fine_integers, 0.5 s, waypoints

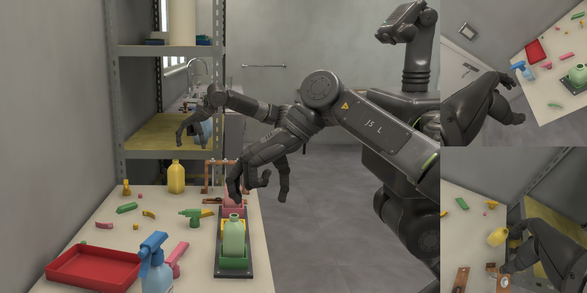R 636 -378 204, -1 1 -100, 92 -39 -1, 90, tips 15 -6 124, 24 98 125, 6 101 125, -10 40 66, -22 39 60. L 429 327 292, 0 0 -100, -100 0 0, 68, tips 15 -5 124, 24 -88 125, 6 -89 125, -10 -40 66, -22 -39 59. Base. Camera 488 976 564, 3 -96 -26, -100 -3 0
63612,-37806,20435,-26088,-17285,30,9046,1506,-608,12431,2401,9827,12541,610,10051,12528,-966,4011,6640,-2159,3893,6002,42932,32735,29239,22252,-22163,47,6800,1492,-530,12447,2408,-8796,12527,634,-8863,12547,-1009,-3998,6610,-2158,-3922,5903,0,0,0

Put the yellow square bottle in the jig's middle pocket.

70228,-39235,16364,-27425,-15315,53,8984,1507,-582,12416,2400,9931,12542,611,9912,12528,-962,4014,6703,-2123,3896,6030,42968,32810,29203,22246,-22163,57,6815,1489,-562,12448,2407,-8814,12526,632,-8881,12549,-1014,-3973,6561,-2137,-3921,5904,0,2,-3
